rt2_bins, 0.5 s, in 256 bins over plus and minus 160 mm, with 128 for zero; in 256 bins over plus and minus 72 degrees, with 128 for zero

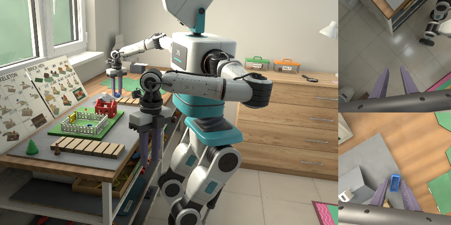R 322 -689 34, 0 0 -100, -90 -43 0, 37. L 380 460 160, 0 0 -100, -88 -47 1, 34. Base. Camera 598 1315 641, -29 -90 -34, -96 29 5

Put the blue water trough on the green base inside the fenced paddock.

0 128 128 135 128 128 128 254 128 128 128 128 128 128 187 128 128 128
